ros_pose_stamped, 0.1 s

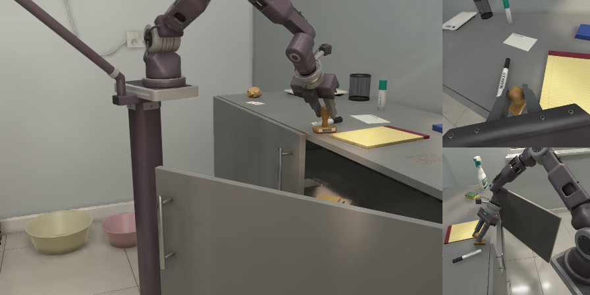R 469 301 917, -21 68 -71, 95 30 0, 30. Camera 1317 -717 1168, -77 59 -26, 61 79 -1
pose: {position: {x: 0.4686, y: 0.3011, z: 0.9168}, orientation: {x: -0.548, y: -0.744, z: -0.227, w: 0.309}}
gripper: {position: 0.0299}

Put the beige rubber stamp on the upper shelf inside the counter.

pose: {position: {x: 0.4683, y: 0.2942, z: 0.9384}, orientation: {x: -0.551, y: -0.741, z: -0.228, w: 0.308}}
gripper: {position: 0.0001}
